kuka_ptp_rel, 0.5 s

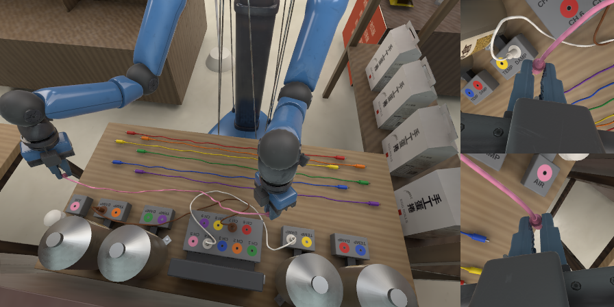R joints 25 41 83 -2 -106 -68, 638 -482 976, 26 -16 -95, 63 -72 29, 12. L joints -13 40 84 -10 -112 -45, 667 116 981, 25 11 -96, -77 -58 -26, 13. Torso joints 632. Base. Camera 817 39 1541, -47 -8 -88, -14 99 -2

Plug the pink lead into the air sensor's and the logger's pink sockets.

R: PTP_REL {A1 3.82, A2 3.00, A3 -7.65, A4 12.54, A5 9.68, A6 13.26}
R: GRIP(0.0)
L: PTP_REL {A1 -5.03, A2 3.17, A3 -7.18, A4 8.23, A5 14.17, A6 20.28}
L: GRIP(0.0)
